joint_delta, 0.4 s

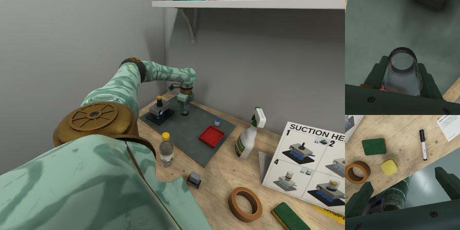R joints 109 33 -103 97 135 -102 88, 465 -148 297, 0 0 -100, 9 -100 0, 110. L joints 90 73 -108 69 121 -83 140, 422 587 136, 0 1 -100, 86 51 0, 49. Torso joints 471. Base. Head 62 41. Camera 69 75 617, 36 67 -65, 88 -47 0

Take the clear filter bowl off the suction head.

L478474503497492527471490 B500500500
